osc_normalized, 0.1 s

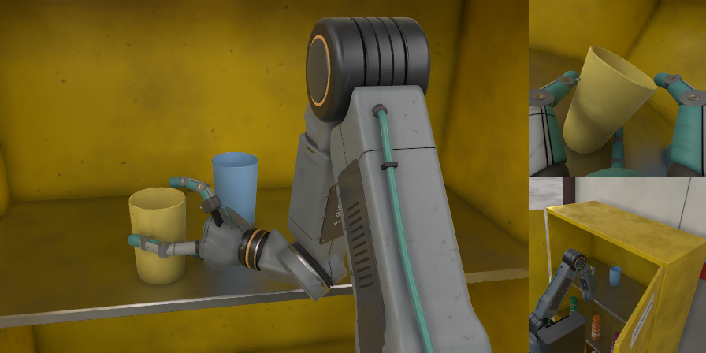R 267 -509 81, 79 -62 1, -62 -79 -1, 115, tips 0 -68 147, 55 33 147, -55 33 146. Camera 263 258 459, -18 -91 -37, -98 19 2

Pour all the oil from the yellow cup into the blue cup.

[-0.004, 0.003, 0.006, 0.000, 0.000, 0.000, -0.69, 0.000, -0.037, -0.001, 0.036, 0.017, 0.000, -0.034, 0.012, 0.001]
